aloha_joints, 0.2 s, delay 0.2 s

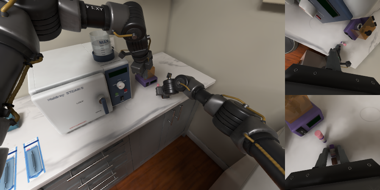R joints 70 1 -72 47 -43 -38 -87, 770 -5 16, 62 16 -77, 25 -97 0, 32. L joints 119 10 -120 82 -57 15 -125, 656 93 217, 32 -11 -94, 88 -32 34, 0. Torso joints 784. Camera 132 15 576, 72 13 -68, 17 -98 0
[2.077, 0.179, -2.089, 1.434, -0.999, 0.267, -2.176, 0.00, 1.226, 0.011, -1.249, 0.827, -0.757, -0.666, -1.516, 0.29, 0.784]

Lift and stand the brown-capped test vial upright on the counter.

[2.077, 0.179, -2.090, 1.434, -0.999, 0.267, -2.177, 0.00, 1.227, 0.010, -1.250, 0.824, -0.757, -0.664, -1.517, 0.00, 0.784]
